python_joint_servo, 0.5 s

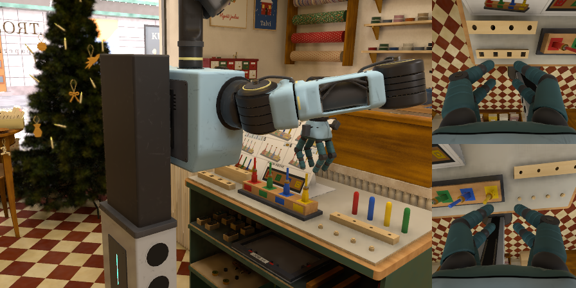R joints 108 50 -105 124 -80 83 -14, 381 -146 178, -1 1 -100, -7 -100 0, 32, tips 19 -24 131, 19 24 131, -19 24 131, -19 -24 131. L joints 117 77 -111 128 -82 90 -40, 370 281 195, 0 -1 -100, 0 -100 1, 30, tips 18 23 131, 19 -23 131, -19 -23 131, -19 23 131. Torso joints 690. Base. Camera -482 -801 481, 59 77 -23, 79 -61 1
right.servo_j([1.886, 0.865, -1.830, 2.162, -1.405, 1.441, -0.237])
right.gripper.move(0.032)
right.move_thumb(0.019, -0.024, 0.131)
right.move_index(0.019, 0.024, 0.131)
right.move_middle(-0.019, 0.024, 0.131)
right.move_ring(-0.019, -0.024, 0.131)
left.servo_j([2.045, 1.347, -1.940, 2.241, -1.430, 1.576, -0.692])
left.gripper.move(0.030)
left.move_thumb(0.018, 0.023, 0.131)
left.move_index(0.019, -0.023, 0.131)
left.move_middle(-0.019, -0.023, 0.131)
left.move_ring(-0.019, 0.023, 0.131)
torso.move(0.690)
base.move(0.000, 0.000, 0.000)

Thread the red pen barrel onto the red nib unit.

right.servo_j([1.791, 0.757, -1.876, 1.684, -1.427, 1.403, -0.364])
right.move_ring(-0.019, -0.024, 0.132)
left.servo_j([2.045, 1.348, -1.940, 2.242, -1.430, 1.576, -0.692])
left.move_thumb(0.018, 0.024, 0.131)
left.move_middle(-0.019, -0.022, 0.131)
